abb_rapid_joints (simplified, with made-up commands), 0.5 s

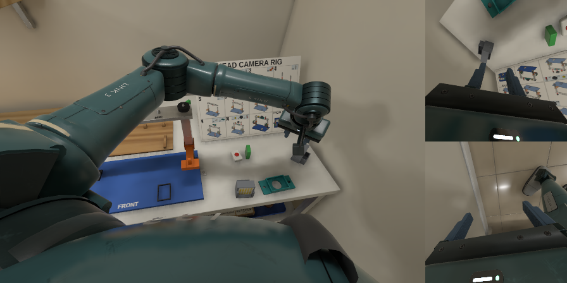R joints 18 38 -109 55 -158 15 -137, 137 -355 429, 0 -1 -100, -66 75 -1, 110. L joints 86 10 -96 84 -117 72 -109, 545 -41 930, 43 -10 -90, 17 98 -3, 45. Torso joints 402. Base. Head 26 49. Camera 100 34 1328, 60 29 -75, 44 -90 0
T_ROB_R: MoveAbsJ [17.7,38.4,-108.9,54.5,-158.2,14.9,-137.4], v10, fine, tool0;
T_ROB_R: g_MoveTo 110.0;
T_ROB_L: MoveAbsJ [86.1,9.6,-96.0,84.0,-117.3,71.7,-109.3], v10, fine, tool0;
T_ROB_L: g_MoveTo 44.5;
Set_torso [402.5];
Set_base [0.0,0.0,0.0];
Set_head [25.8,48.6];

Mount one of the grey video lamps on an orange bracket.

T_ROB_R: MoveAbsJ [17.7,38.4,-108.9,54.5,-158.3,14.9,-137.4], v10, fine, tool0;
T_ROB_L: MoveAbsJ [80.2,-0.6,-99.9,66.4,-122.9,62.2,-114.5], v200, fine, tool0;
